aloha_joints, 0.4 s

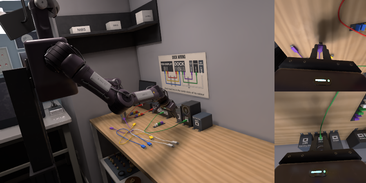R joints 37 14 -39 60 -24 -53 58, 686 -123 98, 52 1 -85, 0 100 1, 17. L joints 43 42 -57 68 -73 -21 -2, 491 276 47, -3 -13 -99, 97 -23 0, 17. Torso joints 927. Base. Camera -34 -1032 554, 45 87 -22, 86 -49 -15
[0.748, 0.733, -1.003, 1.180, -1.281, -0.372, -0.035, 0.15, 0.646, 0.237, -0.677, 1.046, -0.418, -0.920, 1.016, 0.15, 0.927, 0.000, 0.000, 0.000]

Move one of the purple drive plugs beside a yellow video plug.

[0.890, 0.583, -1.104, 0.918, -1.296, -0.335, -0.372, 0.00, 0.645, 0.238, -0.677, 1.048, -0.419, -0.921, 1.016, 0.15, 0.927, 0.000, 0.000, 0.000]
